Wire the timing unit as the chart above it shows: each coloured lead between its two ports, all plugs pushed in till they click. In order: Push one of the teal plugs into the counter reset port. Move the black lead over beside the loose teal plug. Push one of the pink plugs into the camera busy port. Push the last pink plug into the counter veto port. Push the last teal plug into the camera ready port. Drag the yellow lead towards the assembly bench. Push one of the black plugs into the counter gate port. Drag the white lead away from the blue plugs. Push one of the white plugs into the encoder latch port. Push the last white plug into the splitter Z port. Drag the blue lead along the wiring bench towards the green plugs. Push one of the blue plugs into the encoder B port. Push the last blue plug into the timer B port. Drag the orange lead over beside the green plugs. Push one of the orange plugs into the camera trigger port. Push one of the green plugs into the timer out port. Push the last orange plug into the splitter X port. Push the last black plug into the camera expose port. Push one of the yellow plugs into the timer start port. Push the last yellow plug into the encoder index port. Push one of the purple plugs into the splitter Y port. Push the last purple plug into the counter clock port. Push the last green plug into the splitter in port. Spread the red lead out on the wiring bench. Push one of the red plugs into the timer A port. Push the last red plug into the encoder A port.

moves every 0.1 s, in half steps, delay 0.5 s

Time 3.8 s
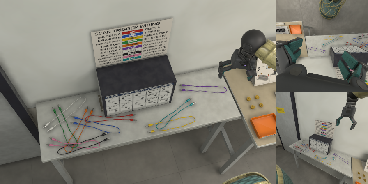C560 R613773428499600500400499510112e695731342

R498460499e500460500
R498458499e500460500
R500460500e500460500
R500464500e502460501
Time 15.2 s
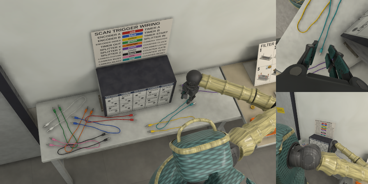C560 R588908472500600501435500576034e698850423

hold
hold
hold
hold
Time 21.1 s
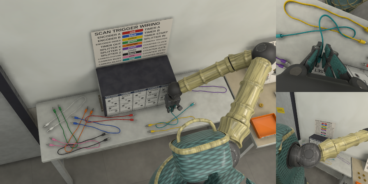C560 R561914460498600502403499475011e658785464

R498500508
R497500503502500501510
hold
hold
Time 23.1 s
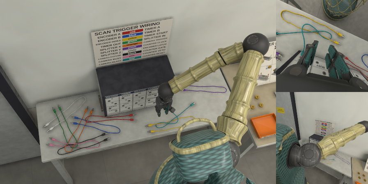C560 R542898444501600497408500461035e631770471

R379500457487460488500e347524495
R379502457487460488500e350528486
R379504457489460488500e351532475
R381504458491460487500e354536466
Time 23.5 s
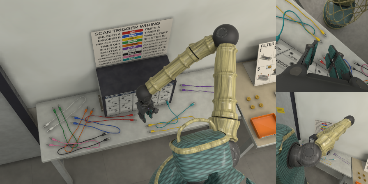C560 R517897434511599488423501436035e595767475

R383508458492462485500e355538456
R383514460494462486500e356542445
R392530463497470489500e374552447
R408552466500484494500e396562451
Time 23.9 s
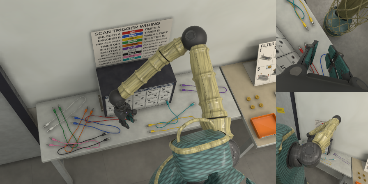C560 R490897425526595484447500415035e560773472

R436562476500494500500e429560466
R469560491
R492542500
R502520501
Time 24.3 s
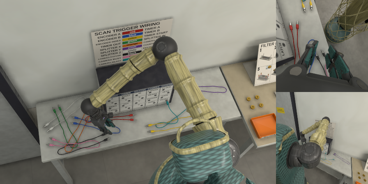C560 R464899416541591488473500404035e529783461

hold
hold
R499500502
hold
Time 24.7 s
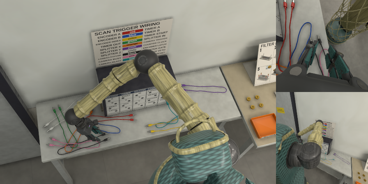C560 R452912412544589490478500402035e518793456

hold
R501500498
hold
R502500499
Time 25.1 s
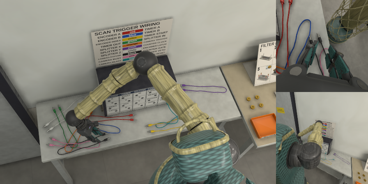C560 R452913412543590490478500402035e519793456

hold
hold
R498504499500498500483
R495518496501494498500
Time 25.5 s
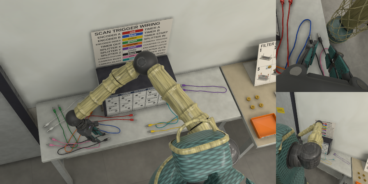C560 R452913412542590490478500402035e519793456

R494534494501490498500e482528490
R495538494
R499534498
R501526498
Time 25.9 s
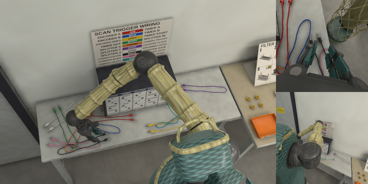C560 R453913412542590490478500402035e519793456

R501518498
R500512500
R500512500499500502482
hold
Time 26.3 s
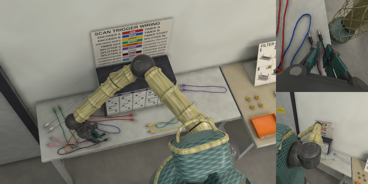C560 R451920411544590492483500401018e516798454

hold
hold
hold
R499500498
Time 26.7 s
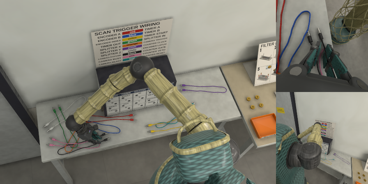C560 R452923411543590493483501402012e514799454

R499490498
R499472498e507488504
R498452499e511474505
R494426505e513454504
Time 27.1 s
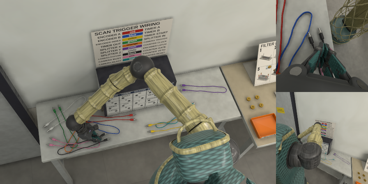C560 R452923411543590494483501402002e515799454

R488404507e516442503
R481392509e513438498
R478388512e512440495
R473386515499500498500e512442493
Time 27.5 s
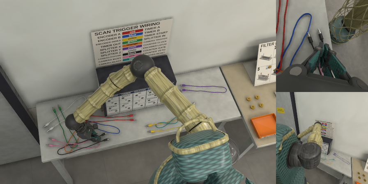C560 R451917411543590493483500401002e516796454

R473388515e509446490
R473386515e510446488
R476386511e510448488
R480386511e510446486
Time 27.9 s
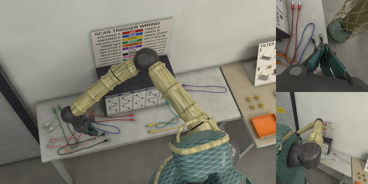C560 R447894413542590493483500401002e520782455

R483386509e511446485
R488384507e513446485
R491384503e513448483
R495388503e513450483
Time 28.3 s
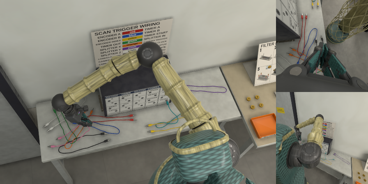C560 R442869416543590492483500401002e523770452

R498396501e512454483
R498418501e510464486
R498446499e505478491
R498472499e502490494
